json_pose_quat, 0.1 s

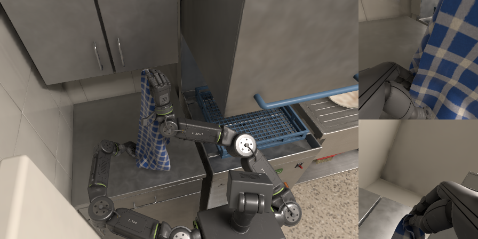R 497 206 647, 86 25 45, -41 -21 89, 0, tips 12 35 104, 18 43 106, 4 42 105, -11 38 102, -23 39 92. L 547 310 106, -36 -57 -73, -92 35 18, 28, tips 12 -19 104, 17 -59 106, 3 -59 106, -10 -61 102, -23 -62 92. Camera -178 266 1188, 63 -15 -76, -25 -97 -1
{"right": {"position": [0.497, 0.206, 0.647], "rotation": [0.484, 0.332, 0.404, 0.702], "gripper": 0.000, "thumb": [0.012, 0.035, 0.104], "index": [0.018, 0.043, 0.106], "middle": [0.004, 0.042, 0.105], "ring": [-0.011, 0.038, 0.102], "little": [-0.023, 0.039, 0.092]}, "left": {"position": [0.547, 0.310, 0.106], "rotation": [0.340, 0.553, -0.749, 0.132], "gripper": 0.028, "thumb": [0.012, -0.019, 0.104], "index": [0.017, -0.059, 0.106], "middle": [0.003, -0.059, 0.106], "ring": [-0.010, -0.061, 0.102], "little": [-0.023, -0.062, 0.092]}}

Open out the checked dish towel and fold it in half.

{"right": {"rotation": [0.484, 0.331, 0.404, 0.702], "thumb": [0.019, 0.074, 0.077], "index": [0.015, 0.019, 0.092], "middle": [0.004, 0.030, 0.098], "ring": [-0.011, 0.039, 0.102], "little": [-0.023, 0.040, 0.092]}, "left": {"gripper": 0.020, "thumb": [0.012, -0.023, 0.104], "index": [0.017, -0.053, 0.106], "middle": [0.003, -0.053, 0.106], "ring": [-0.010, -0.056, 0.102], "little": [-0.023, -0.057, 0.092]}}
